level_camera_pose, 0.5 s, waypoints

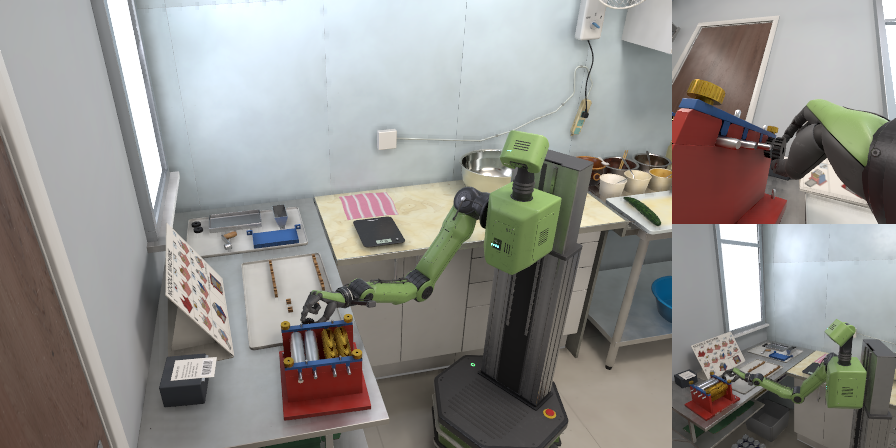R -113 1018 1239, -57 42 -71, -54 -84 -7, 17, tips 16 25 124, 16 69 125, 7 45 63, -10 43 56. Base. Camera 1973, -2 49 87, 100 3 0
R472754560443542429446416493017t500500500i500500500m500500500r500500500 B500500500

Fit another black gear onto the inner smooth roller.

R472754556443542429446416494002t502519495i502482495m500499500
